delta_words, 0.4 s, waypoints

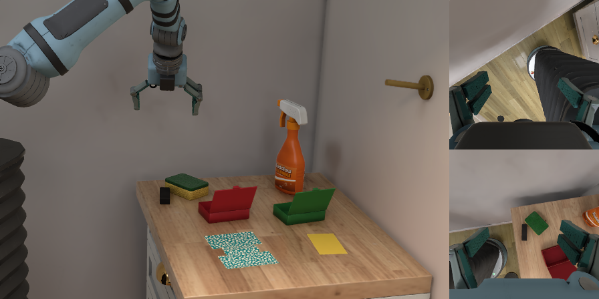R -115 449 1663, -4 87 50, 100 0 9, 120. L -777 435 1616, 0 100 0, 96 0 -26, 120. Camera 674, 1 31 95, 100 -4 0

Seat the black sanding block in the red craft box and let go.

R down 15 cw 1 L down 14
